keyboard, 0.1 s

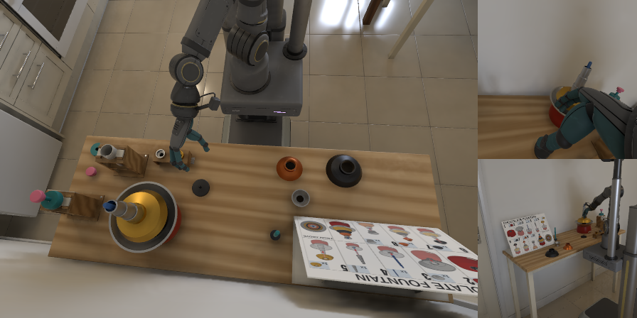R -163 599 223, 30 89 -35, -70 -5 -72, 59, tips 13 3 105, 18 75 105, 3 75 105. Base. Camera 823, -8 94 34, 100 8 0

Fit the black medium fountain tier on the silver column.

> d23 f3 w1 q2
